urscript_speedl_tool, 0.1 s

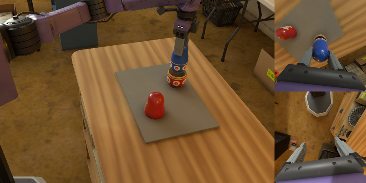R -328 514 403, 0 100 0, 69 0 72, 94. L 182 592 936, 0 100 0, 44 0 90, 50. Base. Camera 768, 3 65 76, 100 -4 0

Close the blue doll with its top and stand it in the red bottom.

speedl(in_tool([0.000, 0.000, 0.000, 0.00, 0.00, 0.00]), a=5) # right
rq_move(0) # right
speedl(in_tool([-0.012, 0.001, 0.088, 0.00, 0.00, 0.00]), a=5) # left
rq_move(147) # left
set_base([0.000, 0.000, 0.00])
